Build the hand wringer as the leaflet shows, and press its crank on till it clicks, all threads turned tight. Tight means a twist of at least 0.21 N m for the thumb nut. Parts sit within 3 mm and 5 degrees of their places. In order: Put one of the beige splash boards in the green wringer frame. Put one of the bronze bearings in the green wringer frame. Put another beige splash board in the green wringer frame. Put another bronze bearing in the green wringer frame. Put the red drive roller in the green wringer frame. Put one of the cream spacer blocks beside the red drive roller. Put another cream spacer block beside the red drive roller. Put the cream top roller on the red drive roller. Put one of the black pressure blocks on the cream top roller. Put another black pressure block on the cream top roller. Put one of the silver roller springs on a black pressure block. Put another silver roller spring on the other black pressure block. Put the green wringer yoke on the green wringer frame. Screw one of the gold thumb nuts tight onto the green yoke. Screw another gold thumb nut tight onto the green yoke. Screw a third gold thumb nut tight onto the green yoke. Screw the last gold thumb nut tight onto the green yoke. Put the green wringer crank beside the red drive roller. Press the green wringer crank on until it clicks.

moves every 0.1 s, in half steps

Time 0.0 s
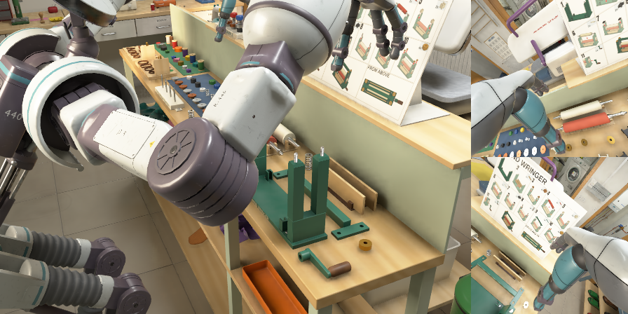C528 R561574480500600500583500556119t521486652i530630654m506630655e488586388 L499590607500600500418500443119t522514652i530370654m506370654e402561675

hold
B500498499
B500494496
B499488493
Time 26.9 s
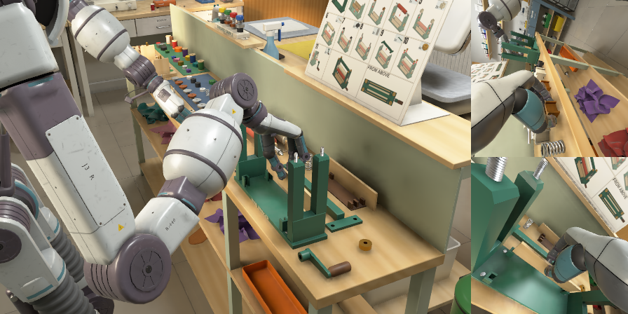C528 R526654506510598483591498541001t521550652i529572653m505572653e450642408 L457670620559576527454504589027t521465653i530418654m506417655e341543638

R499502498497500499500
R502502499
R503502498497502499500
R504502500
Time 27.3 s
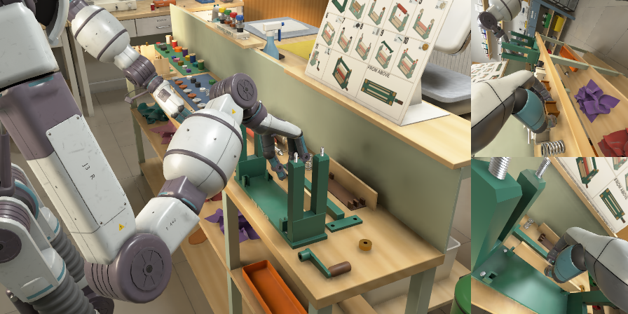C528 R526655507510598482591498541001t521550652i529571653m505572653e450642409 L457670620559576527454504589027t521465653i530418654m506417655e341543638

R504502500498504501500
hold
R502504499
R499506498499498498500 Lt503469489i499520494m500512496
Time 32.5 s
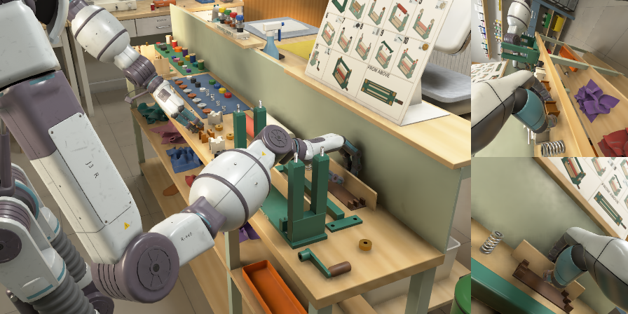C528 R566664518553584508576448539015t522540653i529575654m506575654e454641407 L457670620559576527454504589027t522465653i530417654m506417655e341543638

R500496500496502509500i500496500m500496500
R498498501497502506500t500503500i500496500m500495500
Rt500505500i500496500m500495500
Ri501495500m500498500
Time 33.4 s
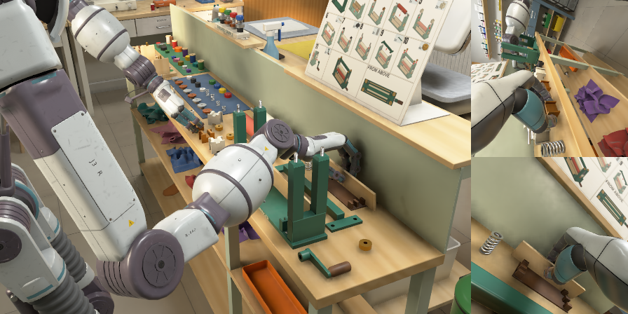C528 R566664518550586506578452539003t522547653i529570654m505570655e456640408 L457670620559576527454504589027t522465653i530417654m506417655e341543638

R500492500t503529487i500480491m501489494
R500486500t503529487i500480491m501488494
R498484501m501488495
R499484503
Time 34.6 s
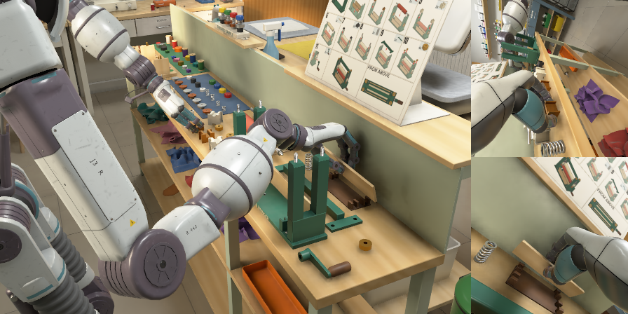C528 R565657518550586506578452539001t523547653i532568654m506568654e457640407 L457670620559576527454504589027t522465653i530417654m506417655e341543638

hold
hold
R482476497498500501500
R458454492496500505500e500498484
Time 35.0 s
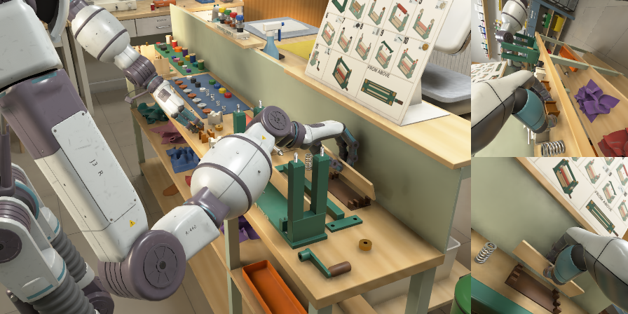C528 R563654517550587505579453540001t523547653i532568654m506568654e457640406 L457670620559576527454504589027t522465653i530417654m506417655e341543638

R424442489492502514500e497498488
R398448488489504525500e493504500
R380460482487504529500e483508503
R374478472484502528500e473510497
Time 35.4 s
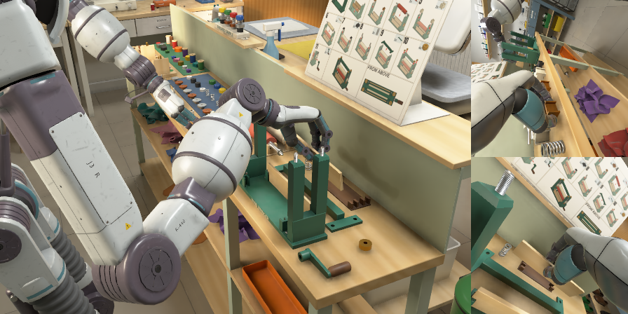C528 R541645513536593498586468541001t523547653i532568654m506568654e455640405 L457670620559576527454504589027t522465653i530417654m506417655e341543638

R374492463484500528500e464510486
R377502456486500527500e459510482
R388518452487500526500e456510477
R405530453488500523500e457510474
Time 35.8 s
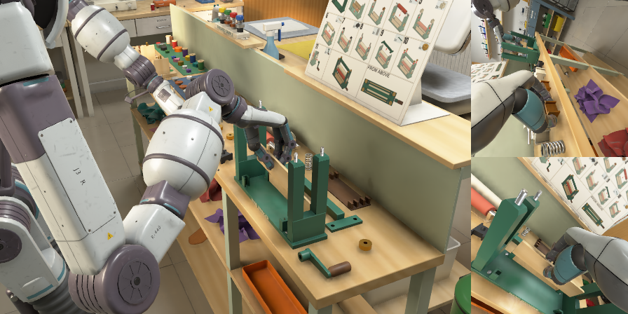C528 R517647504520597490589486543001t523547653i532568654m506568654e446642400 L457670620559576527454504589027t522465653i530417654m506417655e341543638

R439540466490500515500e466506478
R469542483493502509500e476502484
R491530493e489500493
Re497500499
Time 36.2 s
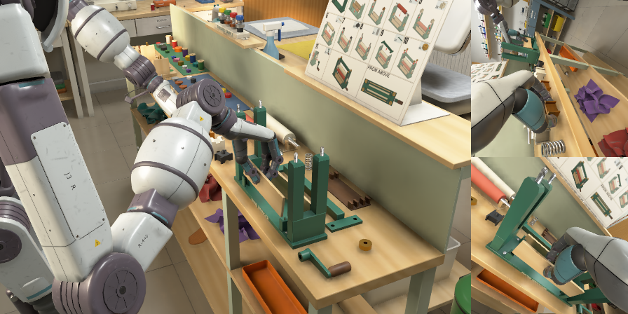C528 R511653500515598486590492543001t523547653i532568654m506568654e441643396 L457670620559576527454504589027t522465653i530417654m506417655e341543638

hold
Rt503530487
L502496499
R498500501502498499500 L506472494
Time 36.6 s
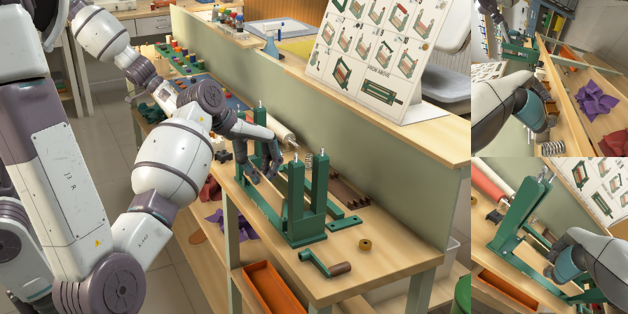C528 R511653500515598486590493543001t523547653i532568654m506568654e441643396 L457670620558577527454504589027t522465653i530417654m506417655e341543638

R498500501504498495500 L514448485
R499500498505498493500 L533438453
R496502498505500493500 L552444419500498500500t502469489
R497502499506498494500 L564450395
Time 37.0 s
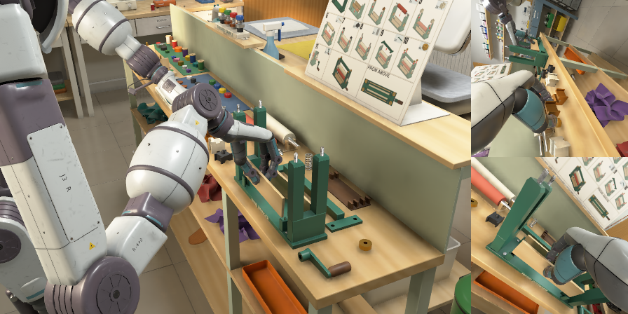C528 R510653501519598490589487543001t523547653i532568654m506568654e439643394 L465658608558576528453504588027t522465653i530417654m506417655e341541639

R500500500506498494500 L566450394500498500500
R502500499506498494500 L560440397e535518505
R499500498506498494500 L553428401499502498500e535510505
R497500499 L545418406499506498500
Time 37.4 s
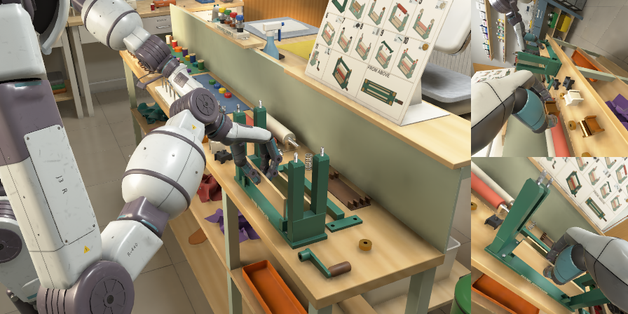C528 R511653501523597494588482544001t523547653i532568654m506568654e437642390 L477645588558576528453504588027t522465653i530417654m506417655e349544640

L543410412499508498500
L542408413499508498500
L542412410500510500500
L543420403500510500500
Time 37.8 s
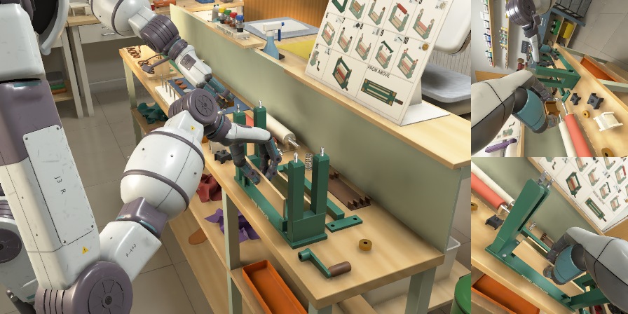C528 R511653501523597494588482544001t523547653i532568654m506568654e437642390 L486627570560576524459503591027t522465653i530417654m506417655e359541642

L547428398498508501500
L548440393498506501500e606502498
L549446390499506498500e616504492
L547454391499506498500
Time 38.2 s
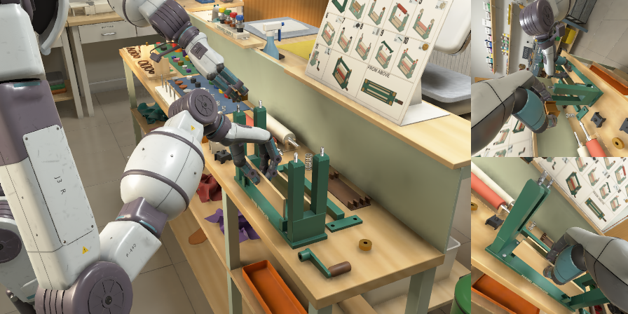C528 R511653501523597494588482544001t523547653i532568654m506568654e437642390 L496615548561577521463504593027t522465653i530417654m506417655e379541642

L543466403499506498500
L529492432
L515516463
L504520486
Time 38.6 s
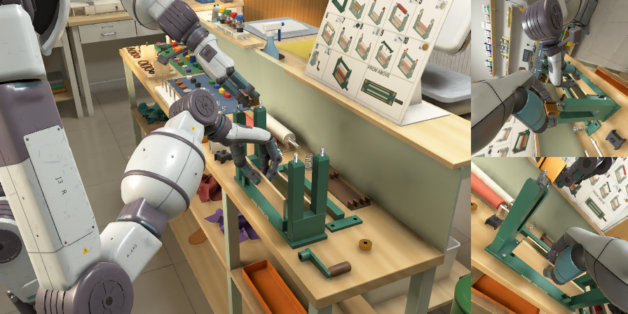C528 R511653501523597494588482544001t523547653i532568654m506568654e437642390 L502615535561577520465504593027t522465653i530417654m506417655e396545639

hold
L498500501500502500500
Lt501469489i499521493
hold
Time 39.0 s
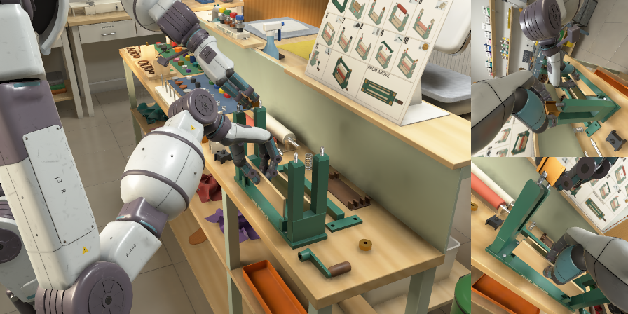C528 R511653501523597494588482544001t523547653i532568654m506568654e437642390 L502615535561577519465504594027t522465653i529417654m506417655e397545638

hold
R500500500497500499500
hold
R502500499500500500500
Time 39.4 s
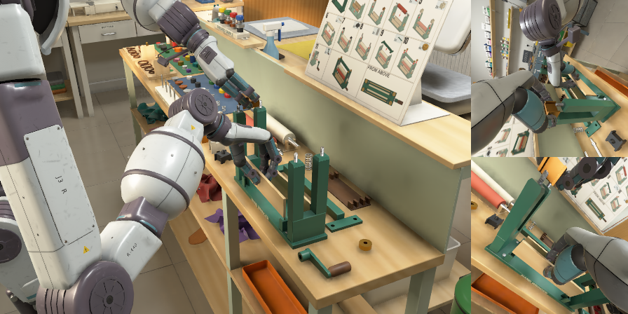C528 R511653501523597493588482544001t523547653i532568654m506568654e437642390 L502615535561577519465504594027t522465653i529417654m506417655e397545638

R502502499504500502500
hold
R500502500503500501500
R500502500
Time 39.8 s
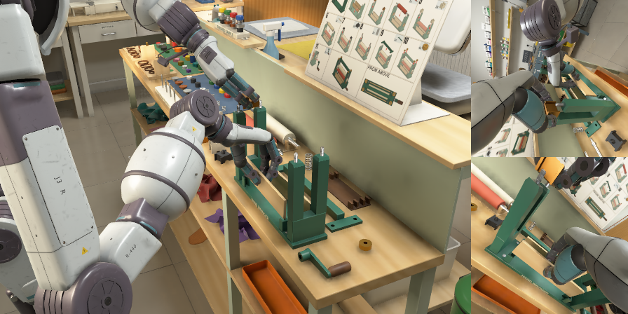C528 R511654501522597495588482544001t523547653i532568654m506568654e437642390 L502615535561577519465504594027t522465653i529417654m506417655e397545638

R499504498500502500500
R499502498500504500500
R497502499
R500502500500504500500
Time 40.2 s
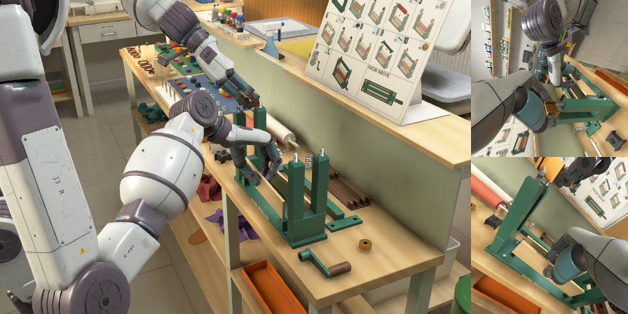C528 R511654500522597495589482542001t523547653i532568654m506568654e436642390 L502615535561577519465504594027t522465653i529417654m506417655e397545638

R502504499
R503506498497502499500
R504506495497498499500
R503504498497498499500
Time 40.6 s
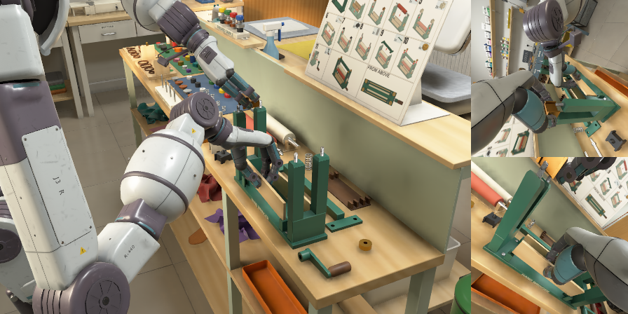C528 R512656500523597493589482542001t523547653i532568654m506568654e435642390 L502615535561577519465504594027t522465653i529417654m506417655e397545638

R502502499
R499502498497498499500
R498502497
R498502497499498498500
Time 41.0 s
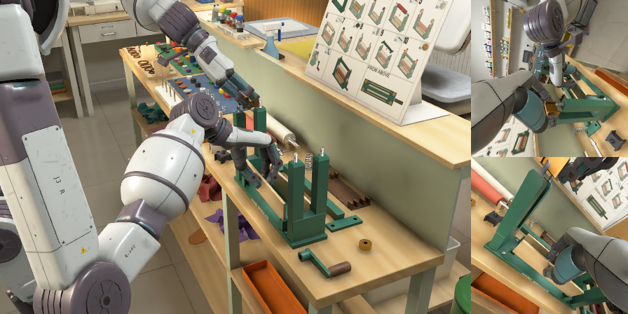C528 R511656500523597492588482543001t523547653i532568654m506568654e436642390 L502615535561577519465504594027t522465653i529417654m506417655e397545638

R498502497500496500500
R496504498
R498502497497498499500
R501502497
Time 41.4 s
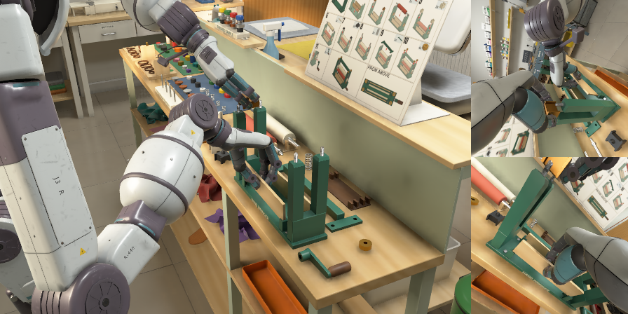C528 R511656500524597492587482545001t523547653i532568654m506568654e436642389 L502615535561577519465504594027t522465653i529417654m506417655e397545638

R502502499
R504502500500502500500
R504502500500504500500
R504502500499504498500
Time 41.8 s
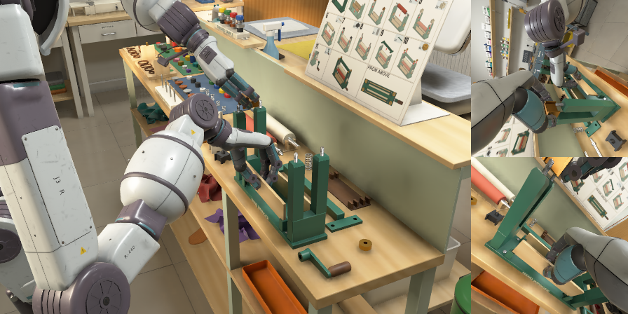C528 R511656500523597492588483544001t523547653i532568654m506568654e436642390 L502615535561577519465504594027t522465653i529417654m506417655e397545638

hold
R502502499
R501504497500498500500
hold
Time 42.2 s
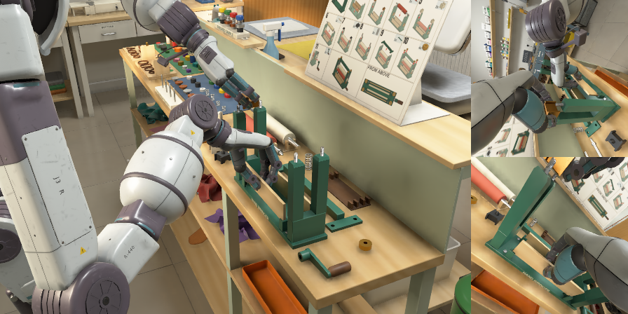C528 R511657500524597491588482544001t523547653i532568654m506568654e436642390 L502615535561577519465504594027t522465653i529417654m506417655e397545638

hold
hold
R503512501499500503500
R503522501499500505500 Lt500469489
R503526501498500504500
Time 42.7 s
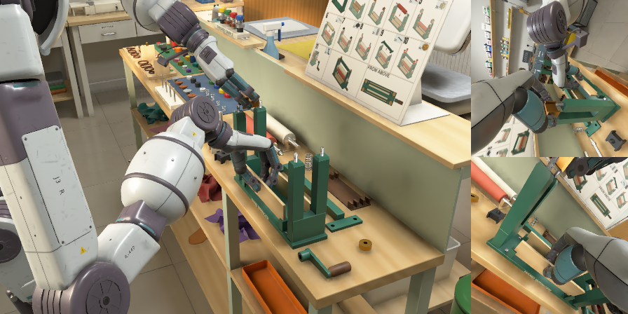C528 R511659500522597491588484545001t523547653i532568654m506568654e436642390 L502615535561577519465504594027t521465653i529417654m506417655e397545638

R500522500
R500514500
hold
R500502500
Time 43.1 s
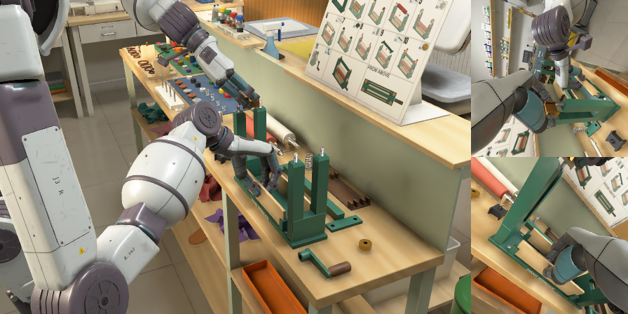C528 R511662500522597490588485545001t523547653i532568654m506568654e435643390 L502615535561577519465504594027t521465653i529418654m506417655e397545638

Rt504531487i497481492
Rt503524490i498485494m500492496
Rt501508498i500495499m500497499
Rt500499500i502500500m501500500
